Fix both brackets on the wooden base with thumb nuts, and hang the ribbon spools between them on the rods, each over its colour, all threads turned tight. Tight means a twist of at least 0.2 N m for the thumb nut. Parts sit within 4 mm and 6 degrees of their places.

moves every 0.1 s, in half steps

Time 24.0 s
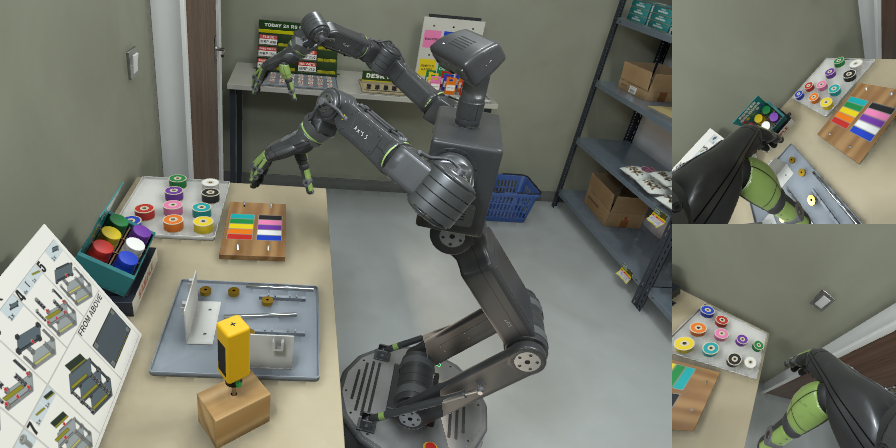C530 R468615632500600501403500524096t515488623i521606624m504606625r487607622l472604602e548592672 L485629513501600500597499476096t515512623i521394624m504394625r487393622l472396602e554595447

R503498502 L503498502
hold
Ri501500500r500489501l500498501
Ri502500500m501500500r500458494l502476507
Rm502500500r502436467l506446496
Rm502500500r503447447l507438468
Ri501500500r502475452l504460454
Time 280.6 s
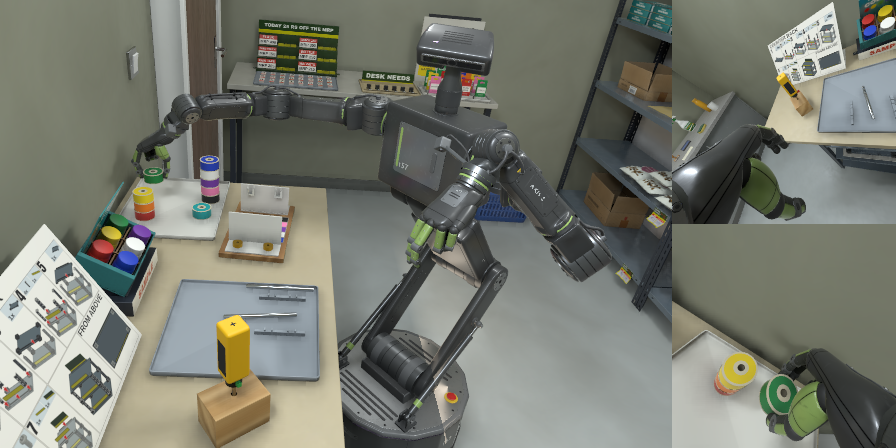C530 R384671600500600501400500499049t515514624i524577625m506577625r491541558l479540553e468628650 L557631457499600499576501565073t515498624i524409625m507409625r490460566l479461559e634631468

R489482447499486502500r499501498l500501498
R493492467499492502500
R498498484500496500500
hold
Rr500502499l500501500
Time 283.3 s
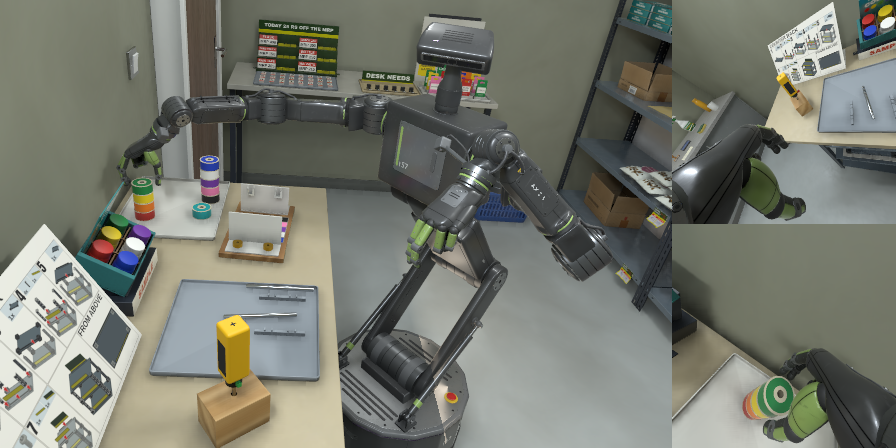C530 R382667584501600498400500493072t515503624i524590626m506589625r490542558l478540553e466626636 L557631457499600500576501565073t515498624i524409625m507409625r490460566l479461559e635631468

R572448518500494500500r500500504l500499504
R595468523500492500500t500501500r500500503
R605490525501492498500r500500502l500500502
R610504526501492498500r500500502e528494582
R606514524501490498500r500500502e532498576
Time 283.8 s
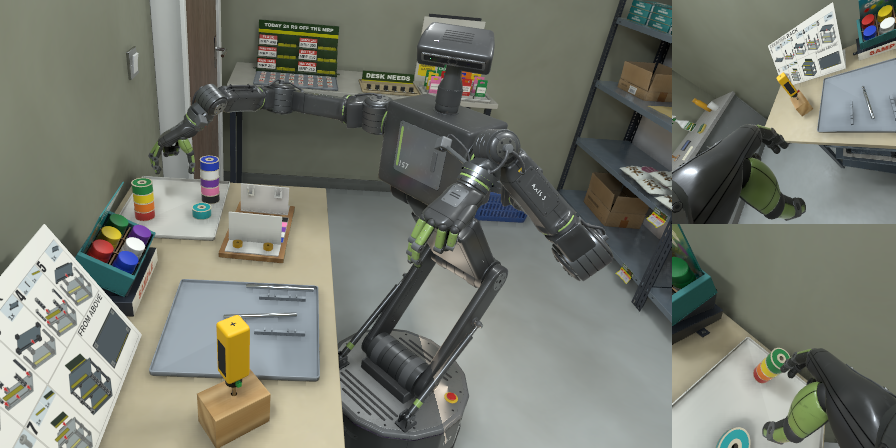C530 R406661590500600498401499487073t515503624i524591626m506591625r490541564l478539558e471625658 L557631458499600500576501565073t515498624i524409625m507409625r490460566l479461559e635631468

R590542520501490498500r500500502l501500501e529508559
R567570515501490498500l501500501e524512544
R538584508501490498500r500499501e514510523
R515580503501492498500r500499501l500500501e506514509
R504564500501494498500
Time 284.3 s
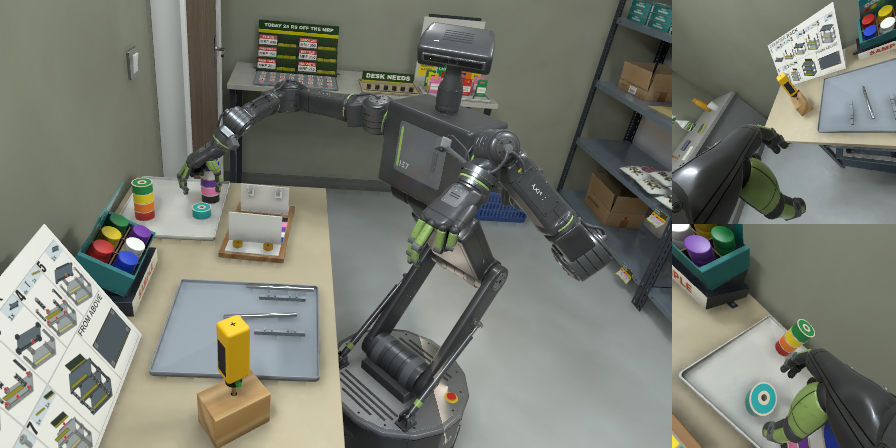C530 R421678593500600499402500479073t515503624i524591626m506591625r490540566l479539559e476628668 L557631458499600500576501565073t515498624i524409625m507409625r490460566l479461559e635631468

R502544501
R502520501500498500500
hold
hold
hold
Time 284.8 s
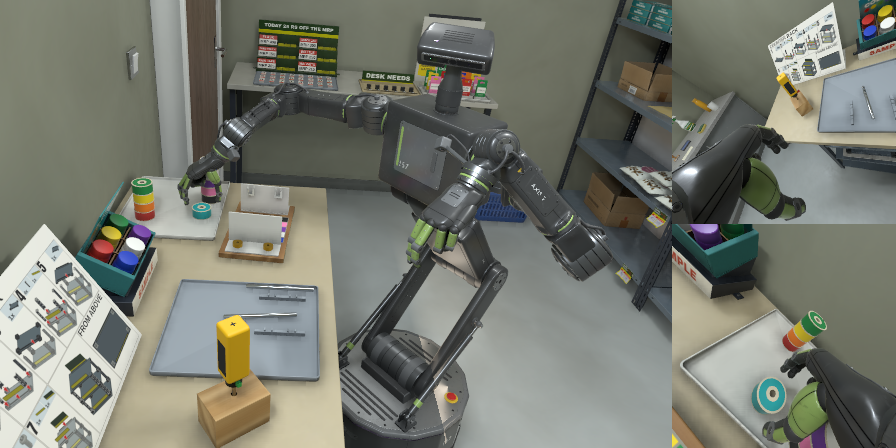C530 R421684593501600500403500477073t515503624i524591626m506591625r490540566l478539560e476629668 L557631458499600500576501565073t515498624i524409625m507409625r490460566l479461559e635631468

R502498501
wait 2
R500514496t500505500i500496500m500495500
R500528493501500503500
R500530493t500505500i500496500m500495500
R499522497t500504500i500495500m500495500
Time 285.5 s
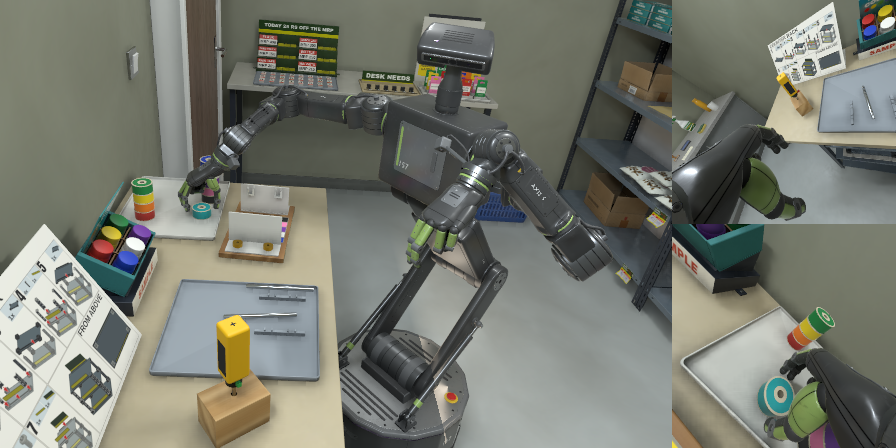C530 R421690591500600500403500476064t515508624i524587625m506586625r490540566l478539560e476631667 L557631457499600500576501565073t515498624i524409625m507409625r490460566l479461559e635631468

R502514501t500504500m500495500
R502508501t500504500i500495500m500495500
R502504501t500504500i500495500m500495500
R502502501t500504500i500495500m500495500
Rt500504500i500495500m500495500
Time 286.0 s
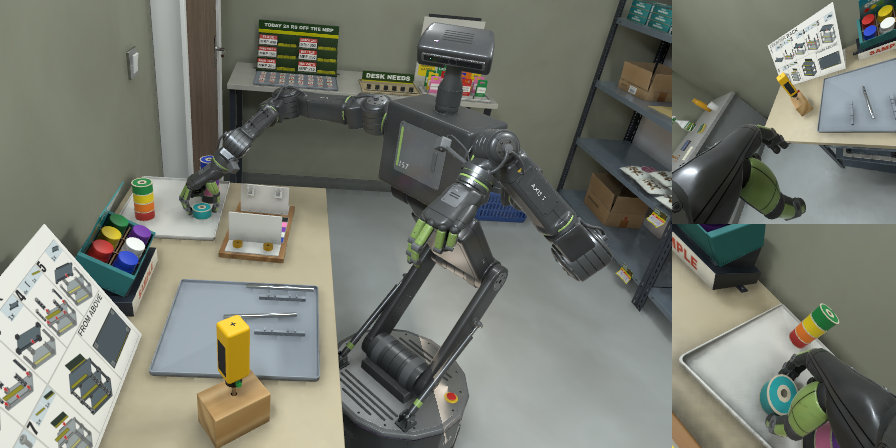C530 R420692591499600500403499477052t515512624i524580626m506579625r490540566l478539560e476632667 L557631458499600500576501565073t515498624i524409625m507409625r490460566l479461559e635631468

R502500501t500499500i500495500m501500500
Ri500495500m500501500
R502496501t500505500i500499500m500498500r500500499
R502474501t501513499i499497500m500494499r500500497l500500498
R502448501t501518498i499495499m500492498l501500497
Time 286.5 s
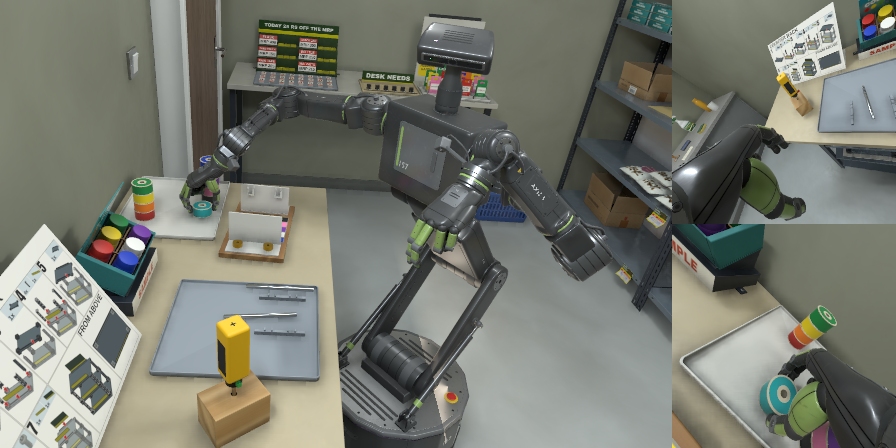C530 R421689591500600500403500476050t515513624i524578626m506578626r490540564l478539559e476631667 L557631457499600500576501565073t515498624i524409625m507409625r490460566l479461559e635631468

R502418501t501515498r500500497
R499398502t501516498i499491499m500491498r500500497l501501497
R483392501r500500497
R461402501r500500497l500500498
R430434502r500500497l500500498e481484466
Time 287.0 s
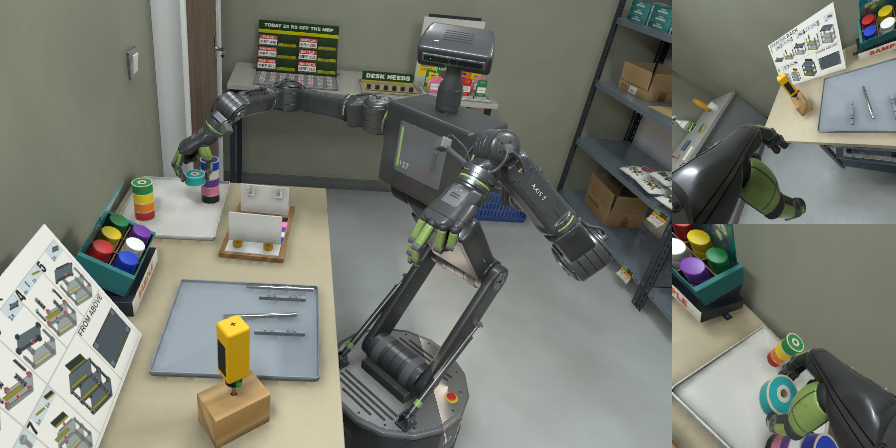C530 R414664592499600500403499477049t515514624i523577626m506577625r490540560l479540555e475626666 L557631458499600499576501565073t515498624i524409625m507409625r490460566l479461559e635631468

R404466505e477490454
R394486505r500501497l500501498e475498443
R393496507e475498436
R400496507499500502500
R416498505r500501499l500501498
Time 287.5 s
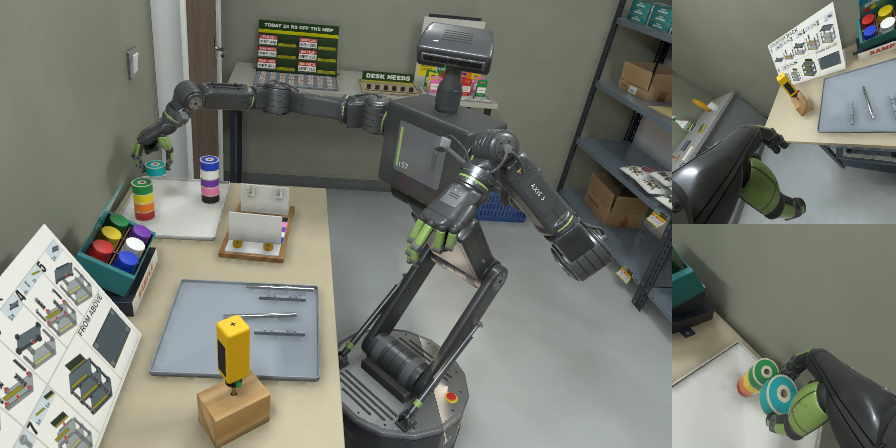C530 R387661593501600500403501477049t515514624i523577626m506577625r490541557l478541552e468624650 L557631458499600499576501565073t515498624i524409625m507409625r490460566l479461559e635631468

R440504504
R462508504
R482504502i500492499r499501499
R496500502
hold
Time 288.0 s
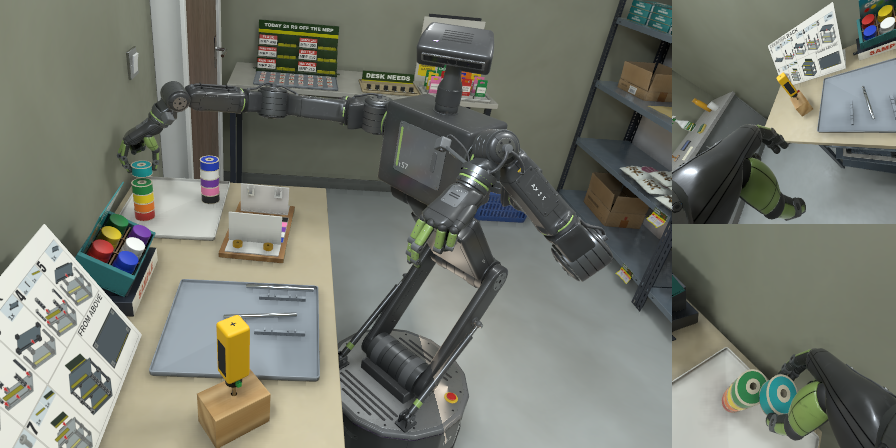C530 R379663594500600500403500477049t515514624i524577626m506577625r490542556l478542551e466624641 L557631458499600499576501565073t515498624i524409625m507409625r490460566l479461559e635631468

hold
hold
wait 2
R508498481
R511498462
R512498455
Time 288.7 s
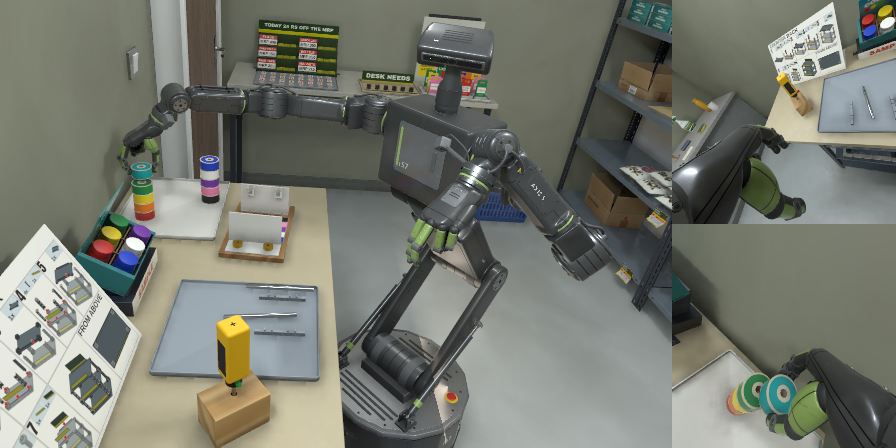C530 R380663590500600500403500477049t515514624i524577626m506577625r490542556l478542551e466625639 L557631458499600499576501565073t515498624i524409625m507409625r490460566l479461559e635631468

R511500464
R509506479
R505510492
R503506499
hold
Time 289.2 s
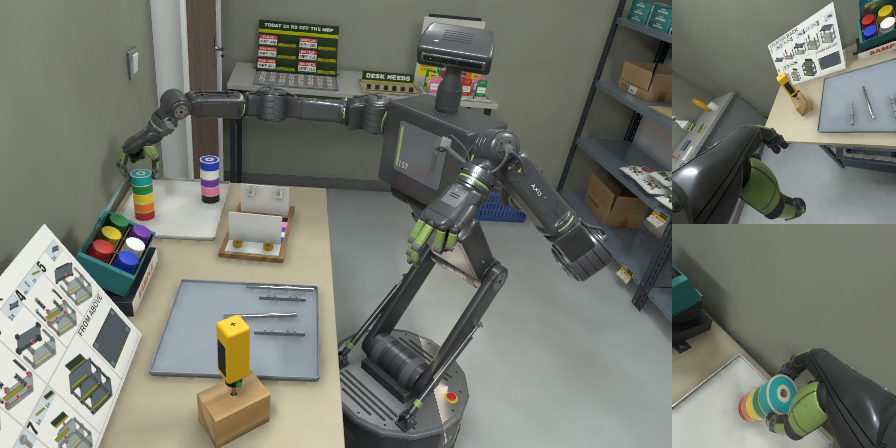C530 R381665584500600500403500477049t515514624i524577626m506577625r490542556l478542551e466625636 L557631458499600500576501565073t515498624i524409625m507409625r490460566l479461559e635631468

R502498501
hold
Rt501512499i499494499m500494499r500501500
R502500501t500504500i500498500m500498500
Rt500499500i500501500m500501500r500499500
Rt500497500i500503500m500503500r500499500
R503498502500498500500t500495500i500505500m500505500
R507478497t500488500i500514500m500515500r500499504l500498504
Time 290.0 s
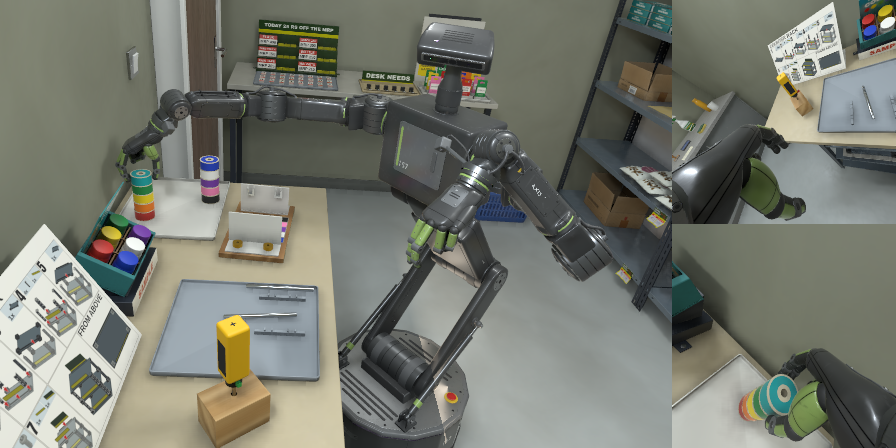C530 R382665584500600500403500476057t515509625i524581626m507581625r490542556l478542551e466626636 L557631457499600500576501565073t515498624i524409625m507409625r490460566l479461559e635631468

R512460489499494502500t500491500i500512500m500512500l500499503
R529462466499482502500t500495500i499507500m500508500r500499507l501498506
R548478445500470500500
R556490432500464500500r500499503l500500503e497500493
R557496430500464500500r500500502l500500502e498498492
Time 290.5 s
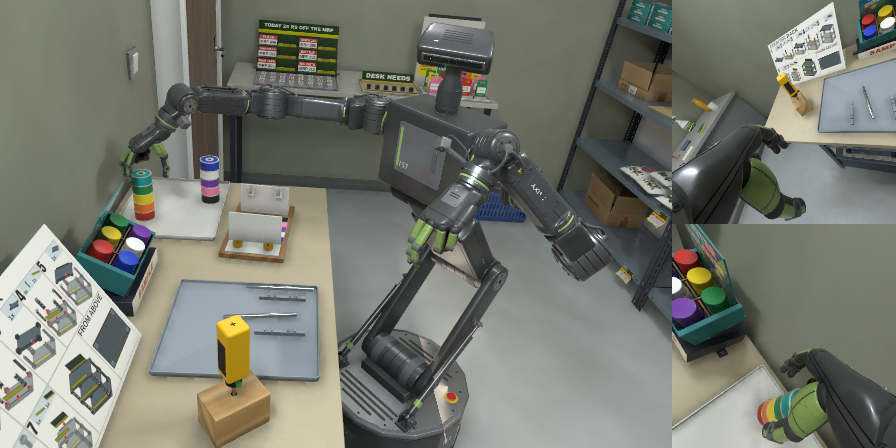C530 R391659571499600500411499455074t515502625i523591626m507591626r490540563l478540557e466624636 L557631457499600500576501565073t515498624i524409625m507409625r490460566l479461559e635631468

R557496430500464500500r500500502l500500502
R557496430500462500500l501499502
R559496431498462499500r500500502
R559496431498462499500
R557496430500464500500
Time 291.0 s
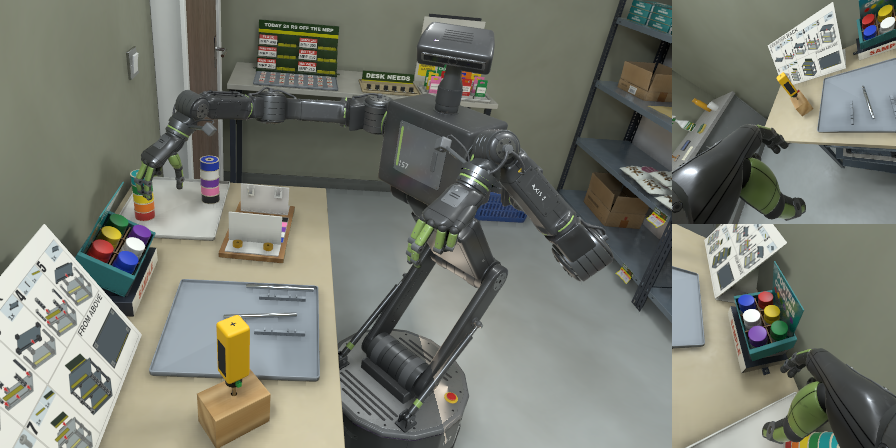C530 R407658552499600500432499427074t515502625i523591626m507591626r490540566l479539559e465625632 L557631457499600500576501565073t515498624i524409625m507409625r490460566l479461559e635631468

R556496432500464500500
R557496430498464499500e500500460
R557496430498462499500e500496452
R556496432500462500500
R558496433500464500500
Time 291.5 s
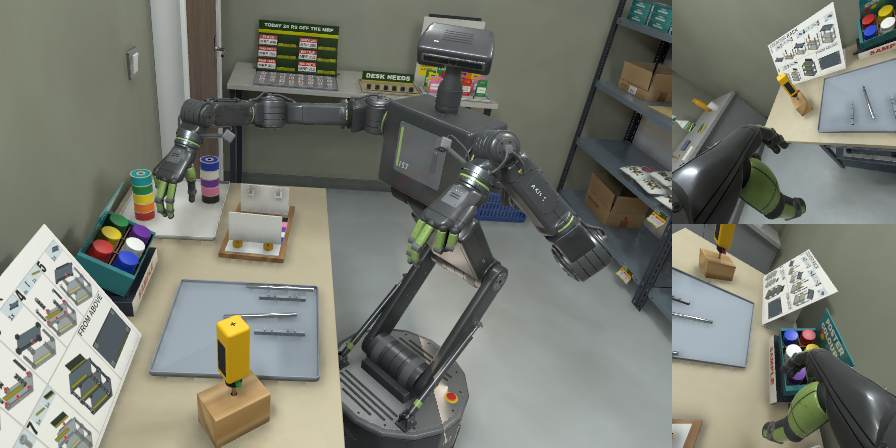C530 R422658532500600500461500408074t515502625i523591626m507591626r490540566l479539559e466625620 L557631457499600500576501565073t515498624i524409625m507409625r490460566l479461559e635631468

R559496431500464500500
R556496432500464500500
R553496437498466499500
R550496442498468499500
R539498454500474500500
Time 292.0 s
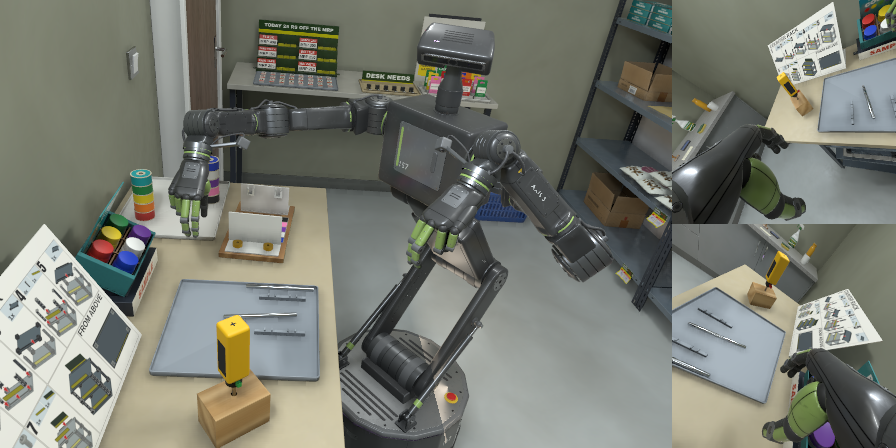C530 R436658514500600500492500400074t515502625i523591626m507591626r490540566l479539559e469626604 L557631457499600500576501565073t515498624i524409625m507409625r490460566l479461559e635631468

R529496466500482500500
R517496485497490501500
hold
R500500504500500500500
hold
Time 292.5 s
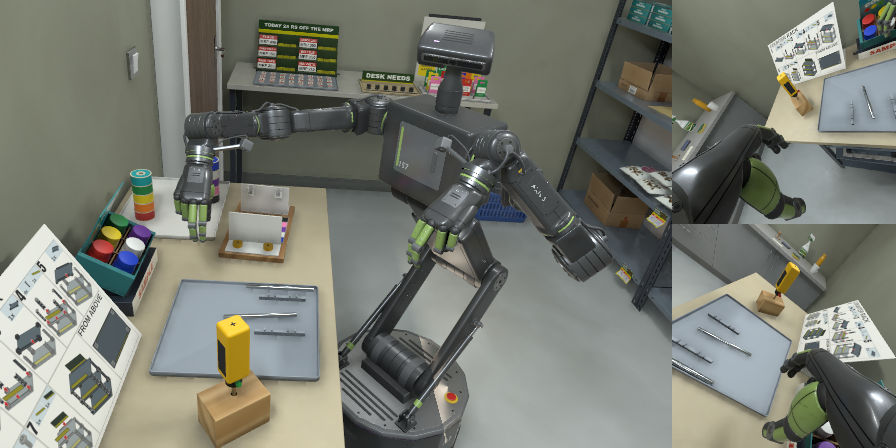C530 R439658511500600500499500400074t515502625i523591626m507591626r490540566l479539559e471626600 L557631457499600500576501565073t515498624i524409625m507409625r490460566l479461559e635631468

hold
hold
hold
R498498506
hold
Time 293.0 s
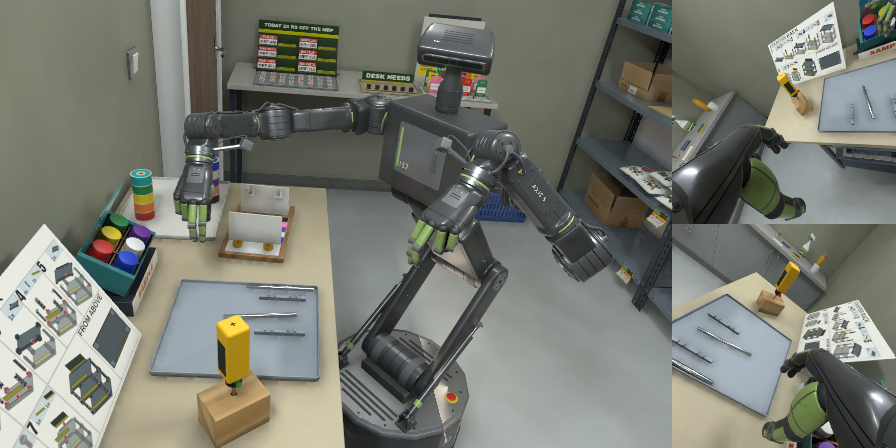C530 R439658511500600500499500400074t515502625i523591626m507591626r490540566l479539559e471626599 L557631457499600500576501565073t515498624i524409625m507409625r490460566l479461559e635631468

hold
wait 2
Rt500499500i499502500m499494499
Rt500494500i497507500m498477491
Rt500489499i494512499m499457469
Rt500487498i493511498m500460455
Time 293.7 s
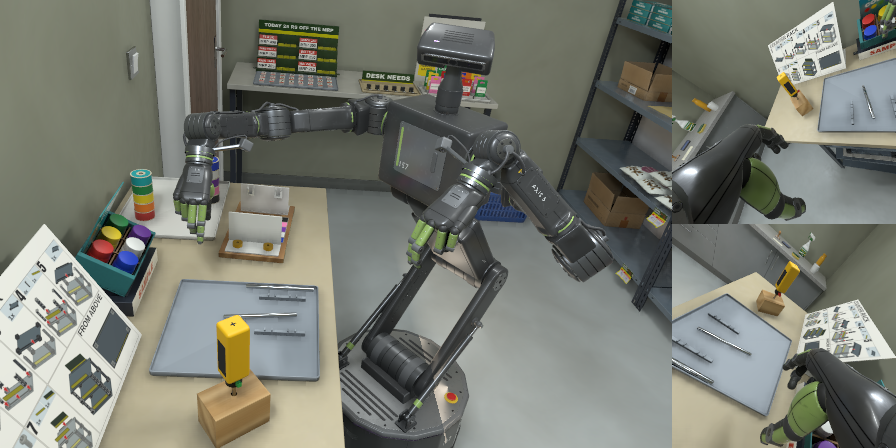C530 R439658511500600500499500400070t515495624i519601626m504557607r490540566l479539559e471626599 L557631457499600500576501565073t515498624i524409625m507409625r490460566l479461559e635631468

Ri494507498
Ri497503499
Rm501498493
Rm501500495
hold
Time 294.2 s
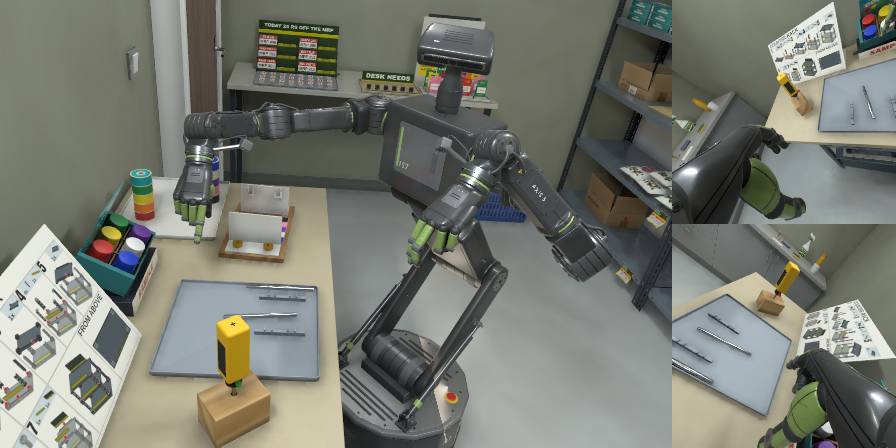C530 R439658511500600500499500400071t515488623i515604624m506543576r490540566l479539559e471626599 L557631457499600500576501565073t515498624i524409625m507409625r490460566l479461559e635631468

B500500505
B502502519
R502498504 B504503537
B505504550
B505504552
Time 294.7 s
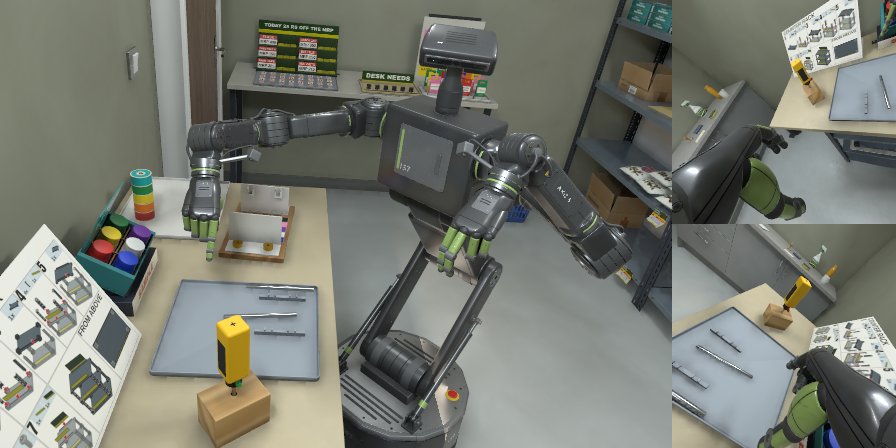C530 R449658492500600500510500401071t515488623i515604624m507544575r490540566l479539559e470626587 L573631453499600499568501573073t515498624i524409625m507409625r490460566l479461559e646631472

B505504545
B503503529
hold
hold
hold
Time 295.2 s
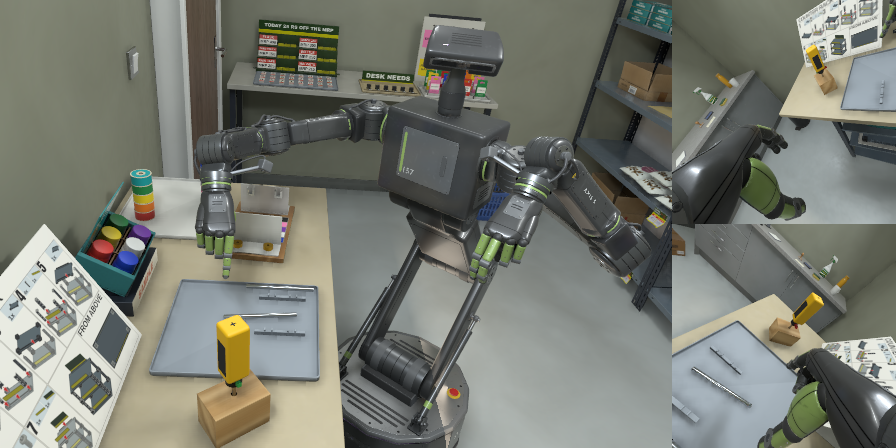C530 R456658481500600500517500401071t515488623i515604624m507544575r490540566l479539559e471626574 L583631451499600499563501578073t515498624i524409625m507409625r490460566l479461559e657631476

hold
hold
hold
hold
hold
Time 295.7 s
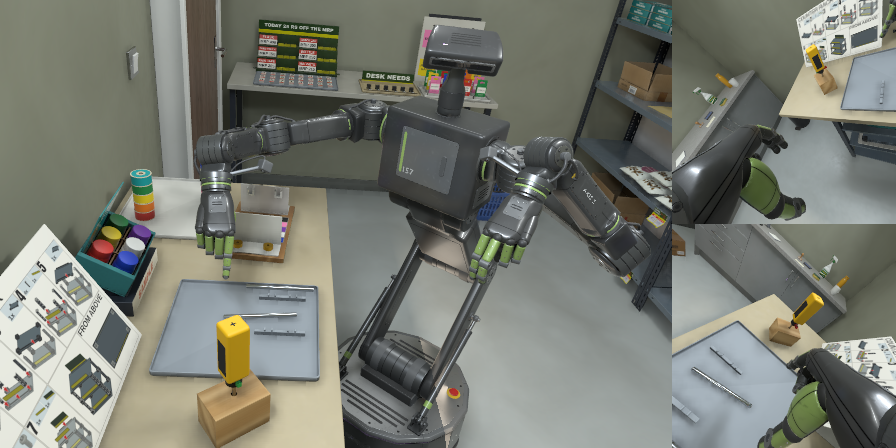C530 R456658481500600500517500402071t515488623i515604624m507544575r490540566l479539559e471626574 L583631450499600500563501578073t515498624i524409625m507409625r490460566l479461559e657631476

hold
hold
hold
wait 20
R501504503t500515501i500489501
R501514503t500517499i500488501
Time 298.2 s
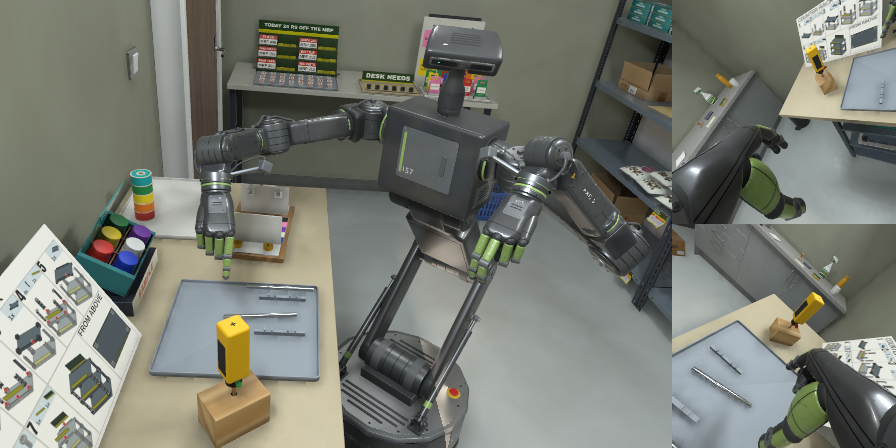C530 R456659481500600500517500401061t515495624i515598626m507544575r490540566l479539559e471626574 L583631450499600499563501578073t515498624i524409625m507409625r490460566l479461559e657631476

R502544504t500516497i500488500
R502574504t500512490i500489490
R501590503500502500500t501512484i500488484
R501588503t501511487i501489484
R503578502t501511491i501490490
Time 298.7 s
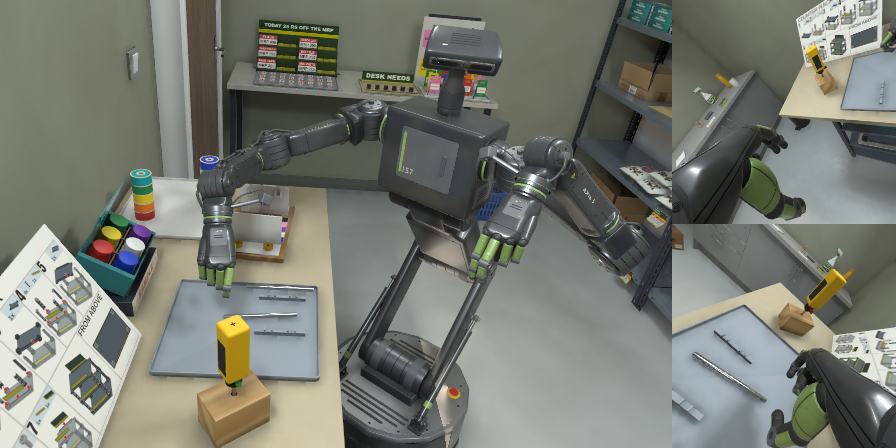C530 R457679481500600500517500401030t516516608i516578609m507544575r490540566l479539559e471636576 L583631450499600499563501578073t515498624i524409625m507409625r490460566l479461559e657631476

R503564502t501510497i502489497
R501548503t501512499i501490499
R501534503t500502500i500500499m500500499
R501516503t500501499i500499499m500500498r500500498l500500499
Rt501502500i501495500m499500500r500501500l500500501
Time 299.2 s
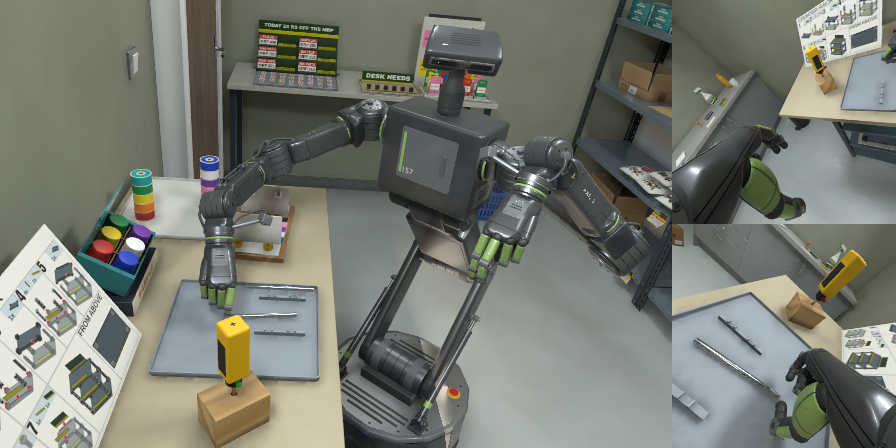C530 R457690481500600500517500401017t517525606i517571607m507544573r490540565l479539559e473642576 L583631450499600499563501578073t515498624i524409625m507409625r490460566l479461559e657631476

Rt500501500i500496501r500501500l500500501
Rt500503500i500496500m500500501r500500501l500500501
Rt500499500i500499500
Rt500503499i500496499m500500499r500500499l500500498
Rt500499500i500499500m500499500r500500499l500500499
Rt500503499i500496499m500500499r500500499l500500499
R501500503t501500500i500499500m500500501r500500501l501500501
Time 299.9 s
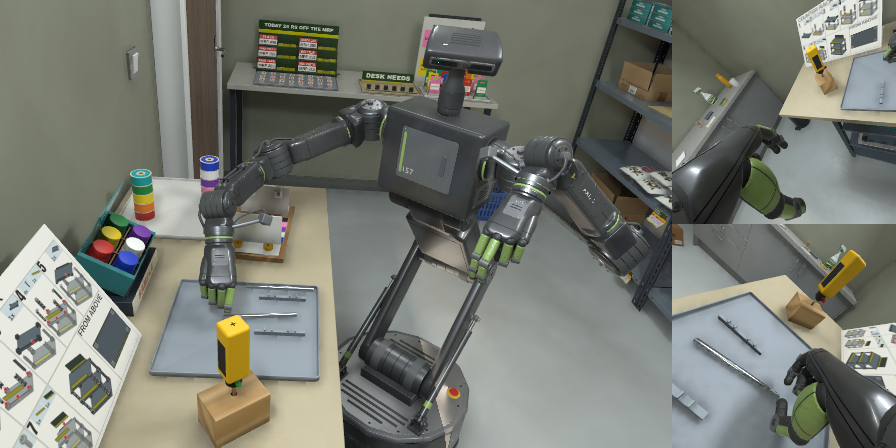C530 R457689481500600500517500401011t517528606i518564607m506543574r490540565l478539559e473642576 L583631450499600499563501578073t515498624i524409625m507409625r490460566l479461559e657631476

R506514499500502500500t500502500i500500501
R510528495i500498500m500501500r500500501l501500500e508508491
R509532497i500501500m500500501e508508491
R504524500
R502512501m500500501
